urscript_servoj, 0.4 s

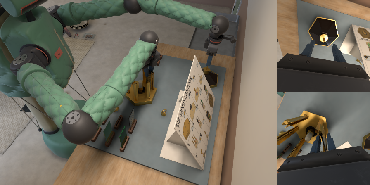R joints 104 50 -92 116 -78 94 115, 685 -202 139, 0 0 -100, 76 64 0, 22. L joints 106 -5 -109 36 115 -90 19, 1014 -127 162, 0 0 -100, -34 -94 0, 58. Torso joints 492. Base. Camera 673 -1023 918, -4 66 -75, 100 2 -3
servoj([1.8237, 0.8798, -1.6120, 2.0182, -1.3695, 1.6349, 2.0122]) # right
rq_move(205) # right
servoj([1.8472, -0.0869, -1.9087, 0.6269, 2.0156, -1.5788, 0.3267]) # left
rq_move(120) # left
set_torso([0.492])
set_base([0.000, 0.000, 0.0000])

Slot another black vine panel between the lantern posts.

servoj([1.8444, 0.8754, -1.5943, 2.0068, -1.3437, 1.6608, 2.0099]) # right
set_base([0.000, 0.000, 0.0002])
